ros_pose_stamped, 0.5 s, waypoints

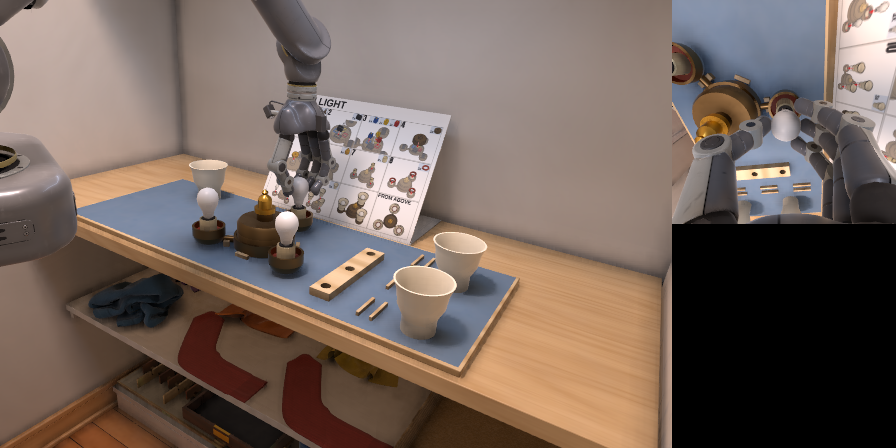R 628 193 120, 0 0 -100, 98 19 0, 37, tips 0 -29 176, 30 22 177, 0 31 179, -30 22 177. Base. Camera 77 -646 440, 57 73 -38, 80 -60 6
pose: {position: {x: 0.6283, y: 0.1933, z: 0.1201}, orientation: {x: -0.636, y: -0.772, z: 0.002, w: 0.001}}
gripper: {position: 0.0366}
thumb: {thumb_x: 0.0000, thumb_y: -0.0285, thumb_z: 0.1756}
index: {index_x: 0.0303, index_y: 0.0215, index_z: 0.1770}
middle: {middle_x: 0.0000, middle_y: 0.0314, middle_z: 0.1789}
ring: {ring_x: -0.0303, ring_y: 0.0216, ring_z: 0.1771}
base: {forward: 0.0000, left: 0.0000, turn_left: 0.000}

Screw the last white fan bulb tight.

pose: {position: {x: 0.6295, y: 0.1959, z: 0.1198}, orientation: {x: -0.954, y: -0.300, z: 0.000, w: 0.001}}
gripper: {position: 0.0219}
thumb: {thumb_x: 0.0000, thumb_y: -0.0208, thumb_z: 0.1729}
index: {index_x: 0.0303, index_y: 0.0214, index_z: 0.1770}
middle: {middle_x: 0.0000, middle_y: 0.0205, middle_z: 0.1767}
ring: {ring_x: -0.0303, ring_y: 0.0215, ring_z: 0.1772}
base: {forward: 0.0001, left: 0.0000, turn_left: 0.000}
